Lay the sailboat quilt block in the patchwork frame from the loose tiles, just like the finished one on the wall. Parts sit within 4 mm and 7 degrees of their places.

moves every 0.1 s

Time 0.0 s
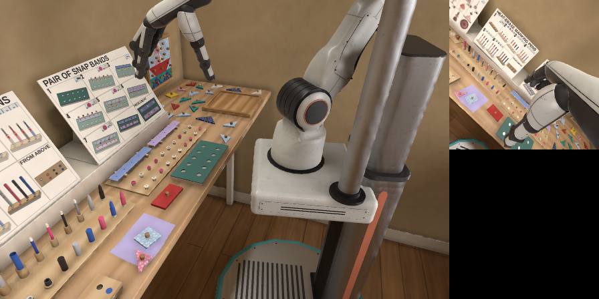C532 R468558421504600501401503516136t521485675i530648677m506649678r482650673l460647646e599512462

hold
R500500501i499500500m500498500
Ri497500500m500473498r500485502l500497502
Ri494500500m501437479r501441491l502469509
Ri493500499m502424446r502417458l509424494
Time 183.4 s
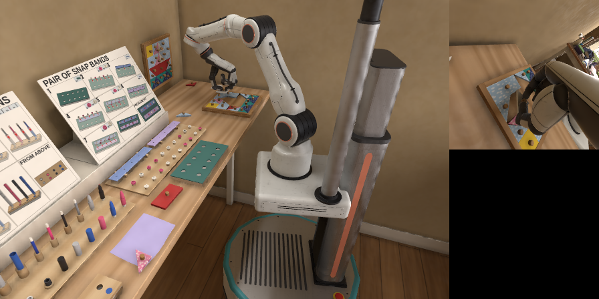C532 R501647615497599485600504507000t524551654i526581657m509562599r486558588l470557579e530558532

R494514496
R498512498
R500506498
hold
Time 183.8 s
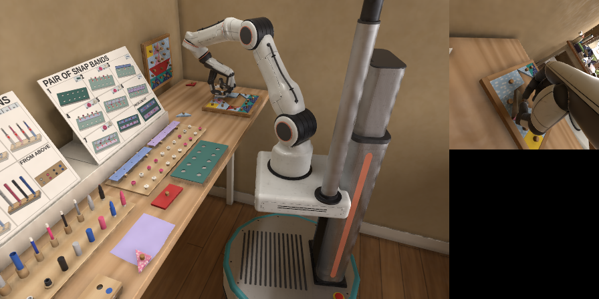C532 R499651614497599483600504505000t524551654i526581657m509562599r486558588l470557579e528560534

R501499499
R501499499500500501500
hold
hold
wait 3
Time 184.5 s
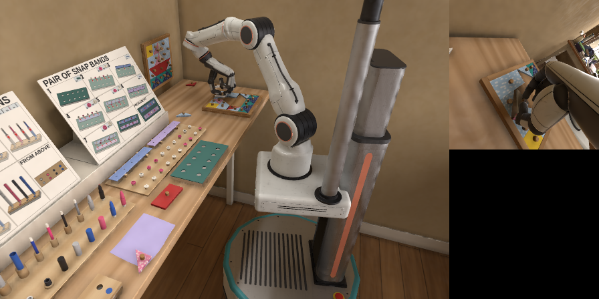C532 R499651614496598483600505505000t524551654i526581657m509562599r486558588l470557579e529560534

R501499500
hold
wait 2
R501500498
R501501498500501500500
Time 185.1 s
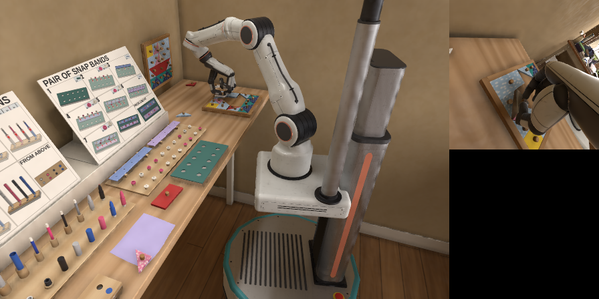C532 R500652614496598483600505505000t524551654i526581657m509562599r486558588l470557579e529560534

R501504498
R501506499
R501504501501500499500
R502501502502500499500
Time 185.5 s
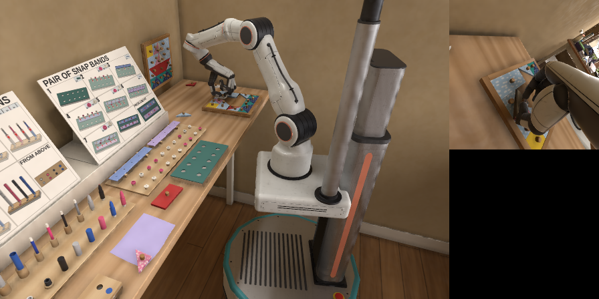C532 R500654614496599483600504505000t524551654i526581657m509562599r486558588l470557579e528560534

R501501500506500498500
R500502497509500497500
R497502497510500497500
R495502498509500498500
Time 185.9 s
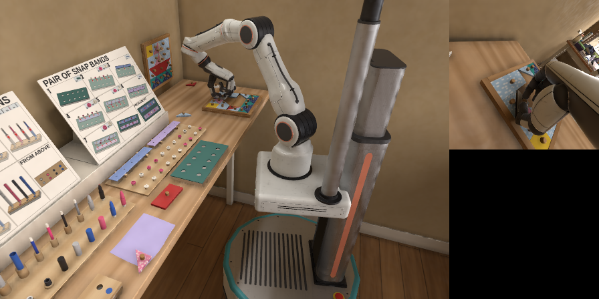C532 R500654615500600494600500505000t524551654i526581656m509562599r486558588l470557579e528559531

R496502498505500498500
hold
R500500499
hold
hold
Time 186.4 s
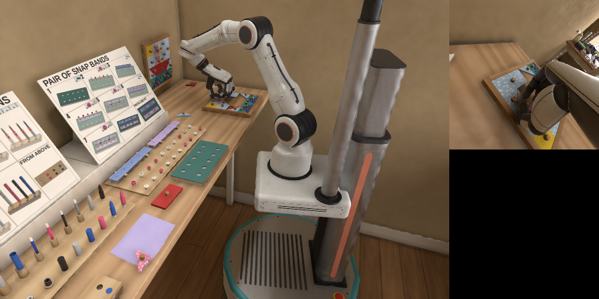C532 R498655615502600499600498505000t524551654i526581656m509562599r486558588l470557579e527559530

hold
Rt501501500i500499500
Rt499500500i500499500
Rt500499500i500501500
Rt500498500i500502500
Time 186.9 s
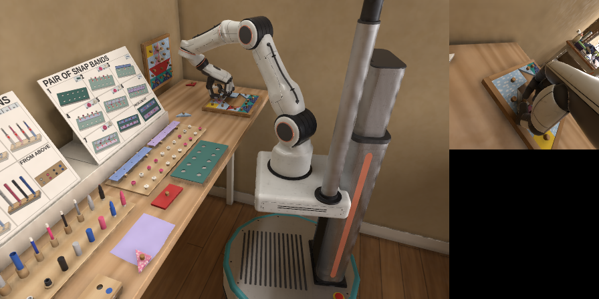C532 R498655615502600499600498505000t524550655i526581657m509562599r486558588l470557579e527559530

Rt500497500i499503500
hold
Rt500499500i499503500m500500503r500500503l500500502
Ri500502500
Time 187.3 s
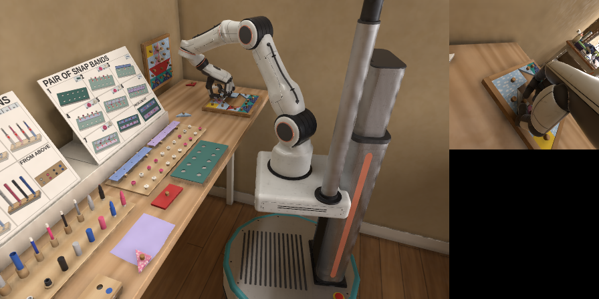C532 R498655615502600499600498505004t524547655i525584657m510562600r486558588l469557580e527559530

R501497500t501501500m499500503r500500503l501499504
R501491500m499500503r500500503l501499503
R499484498500498500500m499500503
R495480494500494500500m500500503r500500502l500500501
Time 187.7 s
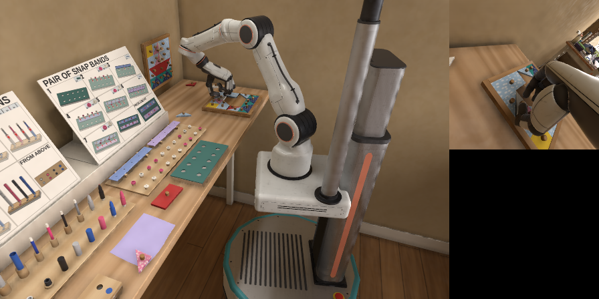C532 R498652615502600499600498506004t524548655i525586657m509561604r486558593l470556584e528558529

R490483490500487500500l500500501
R486489485500480500500
R481494480500474500500
R476497476500468500500
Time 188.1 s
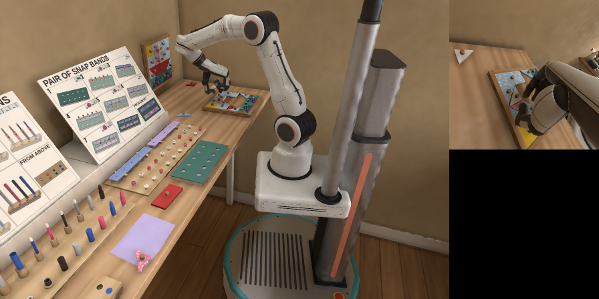C532 R491647609502600499594498534004t524548655i525586657m509561605r486558594l470556585e531552520

R474498475500464500500
R473499474500463501500
R474499474500464501500
R473499473500464501500
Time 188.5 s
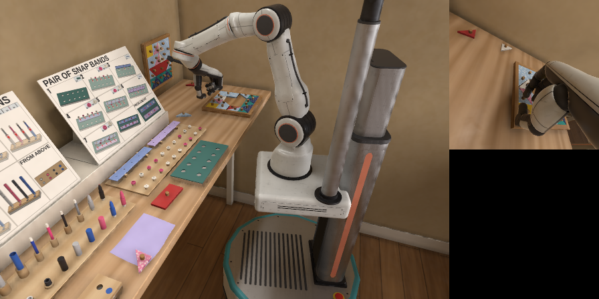C532 R477647598503600500562498578004t524548655i525586657m509561605r486558594l470556585e539546508

R474498474500464502500
R474498475500463502500
R475498476500463502500
R475498476499464501500
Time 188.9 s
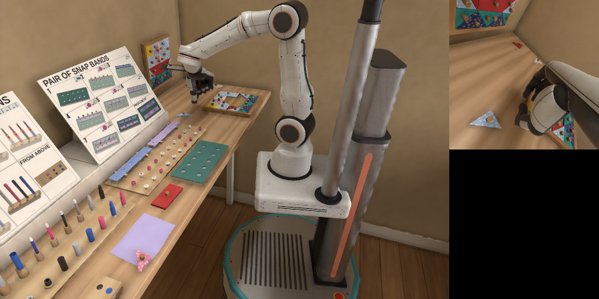C532 R463646586503600502512498599004t524548655i525586657m509561605r486558594l470556585e550542499

R477499478499467501500
R481500482500472502500
R486503486500478502500
R491505491499486502500
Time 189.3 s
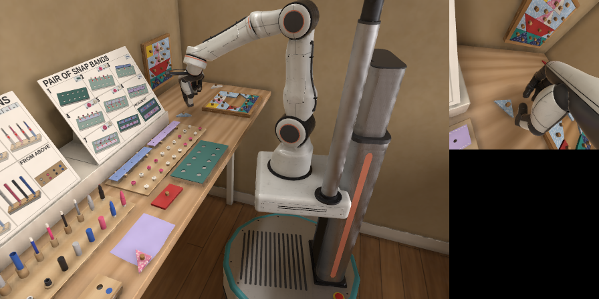C532 R454647577503600503472498596004t524548655i525586657m509561605r486558594l470556585e556542495

R495506496499493502500
R499503499
hold
hold
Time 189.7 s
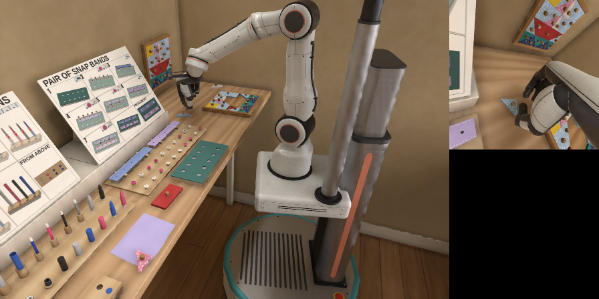C532 R452649574501600502463498593004t524548655i525586657m509561605r486558594l470556585e556542495

hold
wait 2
R500500501
hold
hold
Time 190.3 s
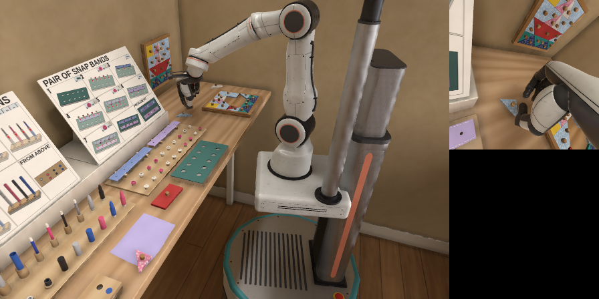C532 R452649575501600502464498593004t524548655i525586657m509561605r486558594l470556585e556542495

hold
R497507498
R495515497
R495519497
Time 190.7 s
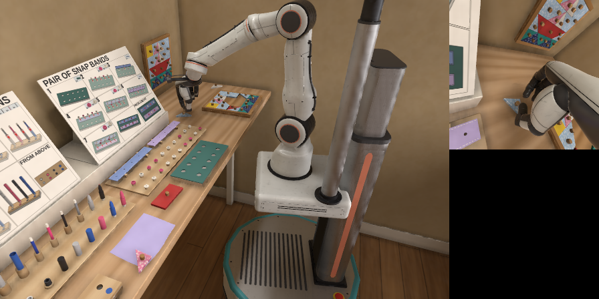C532 R451653574501600502464499593004t524548655i525586657m509561605r486558594l470556585e553542496

R496516498
R498513499
R500508499
R501504499
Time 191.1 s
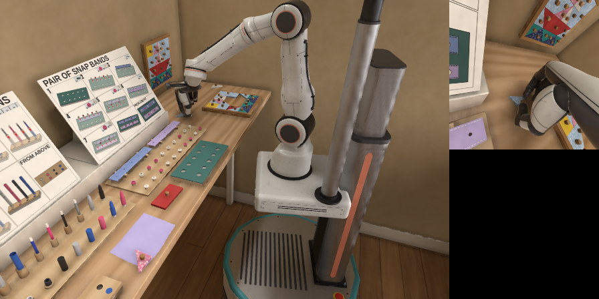C532 R450658573501600502464499593004t524548655i525586657m509561605r486558594l470556585e550542498

hold
R501500500
hold
Rt500502500i500497500
Rt500505500i500495500
Ri500495500
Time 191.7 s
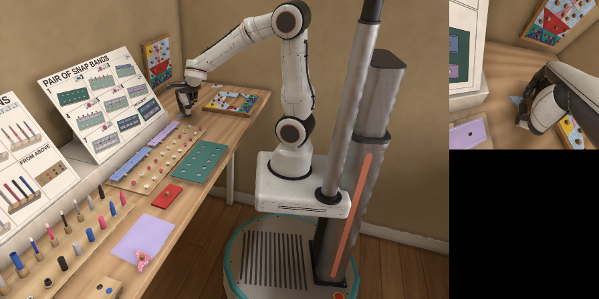C532 R450658573501600502464498593001t525550655i525584657m509561605r486558594l470556585e550542498

Rt500499500i501495500
Rt500499500i500499500
Rt500501499i500499499m500501498r500500498l501500498
Rm500500496r500500496l501501497
R500499500t500503499i500499499m500500496r500500496l501501496
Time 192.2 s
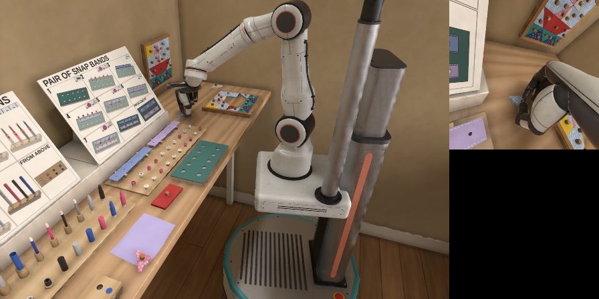C532 R450658573501600502464498593000t524550654i526581656m509562603r486558592l470556583e550542498

R500494500m500500496r500501496
R500488499l500500498
R502479500500499500500i500498500m500500498
R505475503
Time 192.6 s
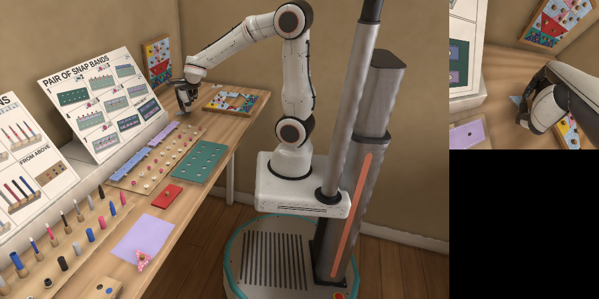C532 R450655573501600502463498593000t524551654i526581656m509562599r486558588l470557580e553542497

R513475511500498500500
R523479518499496500500
R532488524499495500500
R539496528500494500500
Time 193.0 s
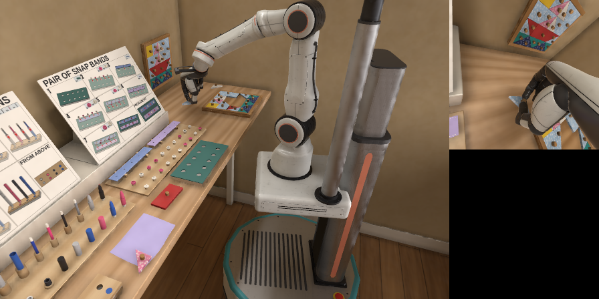C532 R459645580501600501458499591000t524551654i526581657m509562599r486558588l470556580e560541493

R541499529500494500500
R540497528501494500500
R537497527501494500500
R535499526500495500500
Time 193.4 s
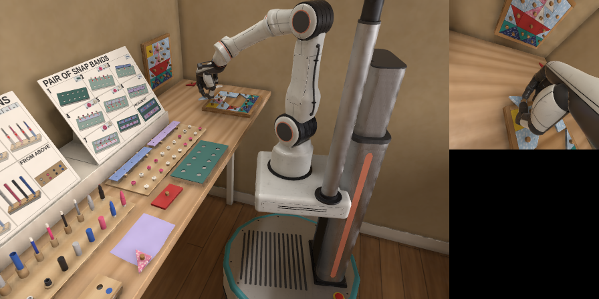C532 R476645592500600502450499586000t524551654i526581657m509562599r486558588l470556580e563541490

R535500527501495499500
R535501527501495499500
R535501526501494499500
R533502525501494499500
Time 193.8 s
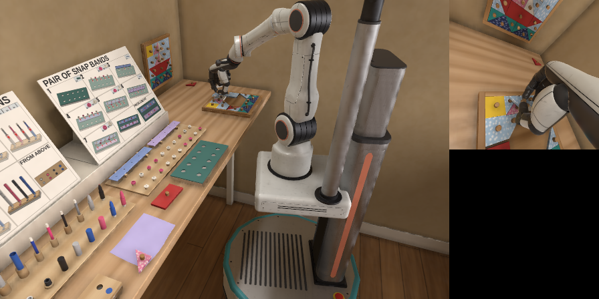C532 R491645603500600502443499582000t524551654i526581657m509562599r486558588l470556580e562541493

R531502523500495499500
R524507518500497499500
R517513511501498500500
R510515506
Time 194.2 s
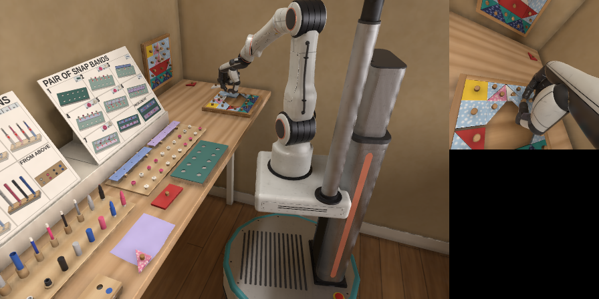C532 R502648611500600502438499578000t524551654i526581657m509562599r486558588l470556580e560542498

R505514503
R501509500500500499500
R500504499
hold
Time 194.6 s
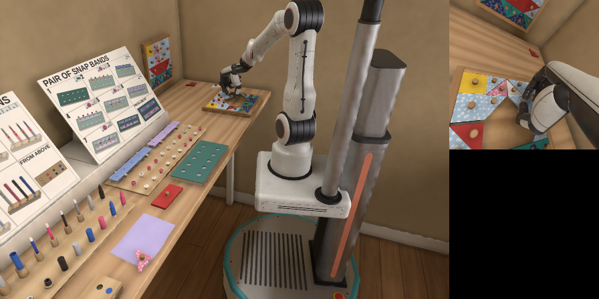C532 R503652612501600502438499578000t524551654i526581657m509562599r486558588l470556580e560542501

hold
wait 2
R499499499
hold
R499499499500499500500
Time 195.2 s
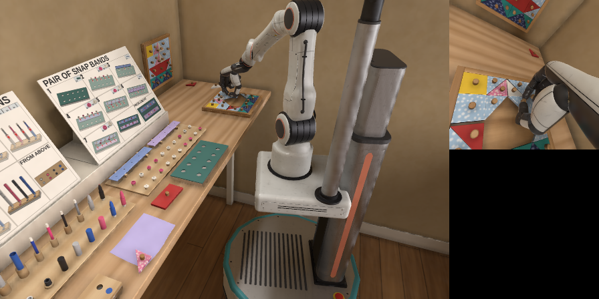C532 R503652612501600502438499578000t524551654i526581657m509562599r486558588l470556580e560542501

hold
hold
R501501500
R501502500
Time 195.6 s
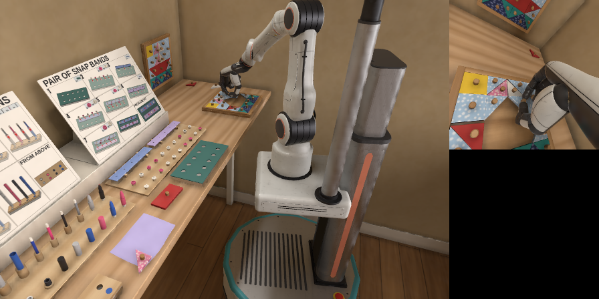C532 R503652612501600502437499578000t524551654i526581657m509562599r486558588l470556580e560542501

R501504500
R501505500
R499504503
R497502505
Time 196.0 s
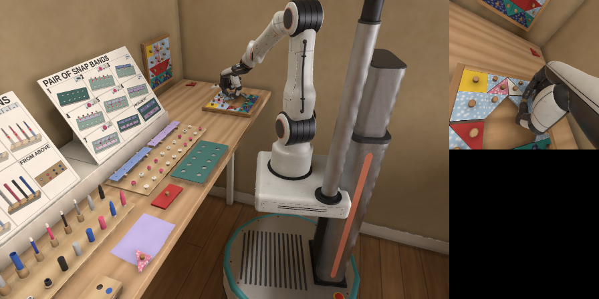C532 R503654613501600502437499578000t524551654i526581657m509562599r486558588l470556580e559542502

R497501504
R499501501
hold
R500500500
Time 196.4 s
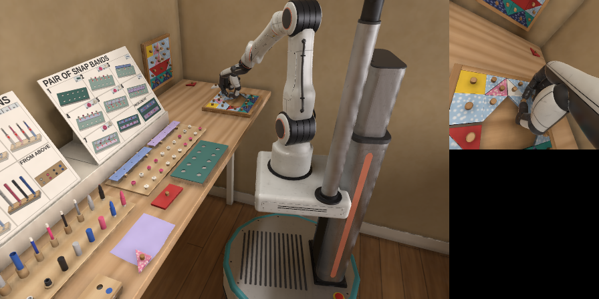C532 R502655614501600502437499578000t524551654i526581657m509562599r486558588l470556580e559542504

hold
hold
Rt500501500i500499499
Rt500501500i500501500
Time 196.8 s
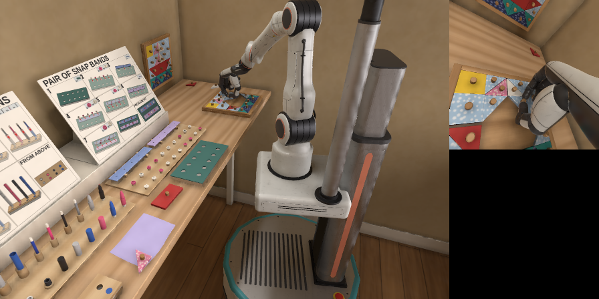C532 R502655614501600502437499578000t524551655i526581657m509562599r486558588l470556580e559542504

Rt500499500
Rt500498500i500502500
Rt500497500i500503500
hold
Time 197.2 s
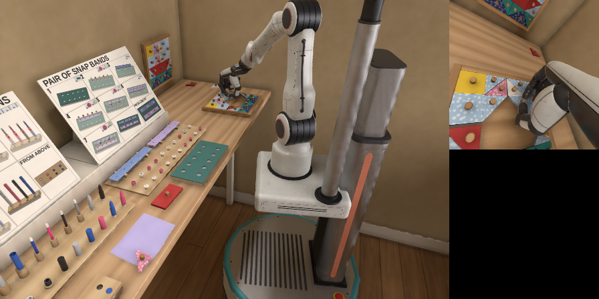C532 R502655614501600502437499578002t524549655i526583657m509562599r486558588l470556580e559542504

Rt500498500
Rt500500499i499502500m500500503r500500503l500500502
R500497500t500501500
R500492500m500500503r500499504l500499503
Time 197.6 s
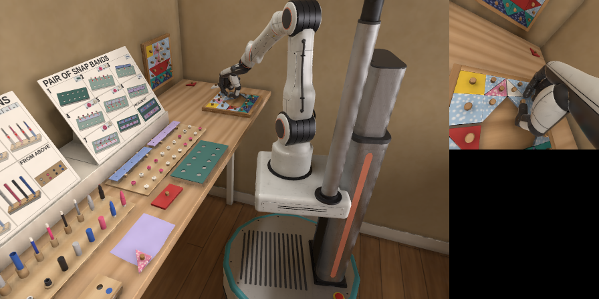C532 R502654614501600502437499578005t524548654i525586657m509562601r486558590l469556581e559542504

R498486503500502501500m500500503l500500502
R493481507499504502500m500500503r499499502l500500502
R486483515498508502500m500500503r499500502l501500502
R478489526498514503500
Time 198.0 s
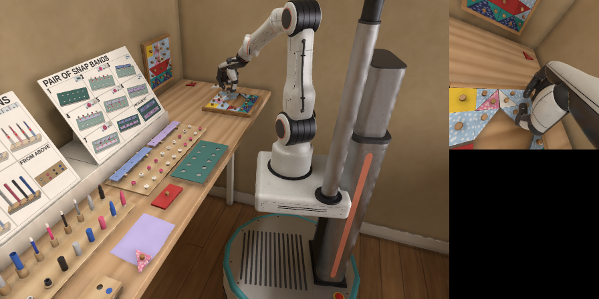C532 R498647619498600500445499583004t524548655i525586657m509561605r486557593l470556584e558542504

R473495532498517504500r500500501
R471497533498518504500
R471497533499518504500
R470498533500517505500
